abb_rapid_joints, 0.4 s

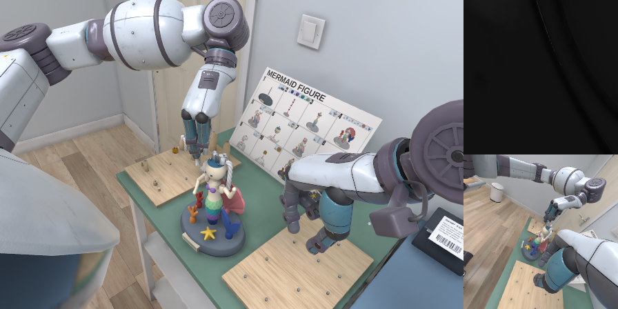R joints 150 55 -89 128 117 -62 -4, 518 -59 272, 0 -2 -100, 19 98 -2, 8, tips 21 38 153, 23 78 155, 9 54 92. L joints 138 59 -84 111 142 -100 -81, 540 226 250, -3 -2 -100, 79 62 -3, 0, tips 21 -46 153, 24 -71 155, 9 -55 80. Torso joints 290. Camera 239 -167 609, 57 56 -60, 74 -67 8
T_ROB_R: MoveAbsJ [149.8,55.2,-88.5,128.3,116.7,-62.1,-4.4], vmax, fine, tool0;
T_ROB_R: g_MoveTo 7.5;
T_ROB_R: Set_thumb [21.3,38.4,153.0];
T_ROB_R: Set_index [23.3,78.4,155.1];
T_ROB_R: Set_middle [8.9,54.3,92.4];
T_ROB_L: MoveAbsJ [138.1,59.5,-84.0,110.6,141.6,-99.9,-80.8], vmax, fine, tool0;
T_ROB_L: g_MoveTo 0.0;
T_ROB_L: Set_thumb [20.9,-45.6,152.8];
T_ROB_L: Set_index [24.3,-70.8,155.1];
T_ROB_L: Set_middle [8.9,-55.2,79.5];
Set_torso [290.4];

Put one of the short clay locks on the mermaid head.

T_ROB_R: MoveAbsJ [149.8,55.2,-88.5,128.4,116.7,-62.1,-4.4], vmax, fine, tool0;
T_ROB_R: g_MoveTo 7.6;
T_ROB_R: Set_thumb [21.3,38.3,153.0];
T_ROB_R: Set_index [23.2,78.5,155.1];
T_ROB_R: Set_middle [8.9,54.3,92.5];
T_ROB_L: MoveAbsJ [137.9,58.8,-83.8,110.4,141.6,-100.1,-81.2], vmax, fine, tool0;
T_ROB_L: g_MoveTo 0.5;
T_ROB_L: Set_thumb [24.8,-55.6,149.8];
T_ROB_L: Set_index [25.8,-60.6,151.9];
T_ROB_L: Set_middle [8.9,-56.2,78.5];
